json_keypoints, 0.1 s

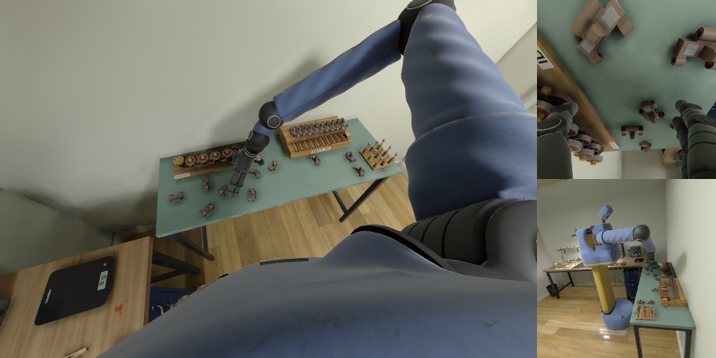R 611 8 841, 10 49 -87, -97 24 3, 152, tips 0 -92 176, 15 90 178, -15 89 178. Base. Head -16 57. Camera 123 -25 1532, 52 -15 -84, -27 -96 0
{"arm": {"points": [599.7, -50.6, 945.4, 695.0, -12.4, 839.1, 527.8, 28.8, 843.7], "thumb": [0.0, -91.7, 176.2], "index": [15.2, 89.6, 178.4], "middle": [-15.2, 89.3, 178.4]}, "base": [0.0, 0.0, 0.000], "head": [-0.278, 0.995]}

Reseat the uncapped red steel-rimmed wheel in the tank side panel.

{"arm": {"points": [598.4, -52.6, 944.2, 691.8, -14.4, 836.3, 524.9, 27.3, 844.1], "thumb": [0.0, -88.0, 177.8], "index": [15.2, 90.0, 177.6], "middle": [-15.2, 89.2, 178.4]}}
